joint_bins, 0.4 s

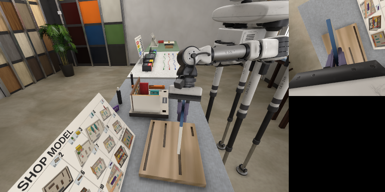R joints -84 110 92 88 90 80 -67, 708 415 218, 17 32 -93, 88 -47 0, 10. Torso joints 669. Base. Camera 909 786 549, -14 -86 -49, -98 19 -5

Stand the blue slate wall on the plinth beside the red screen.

124 124 84 157 127 157 136 16 128 128 128 128
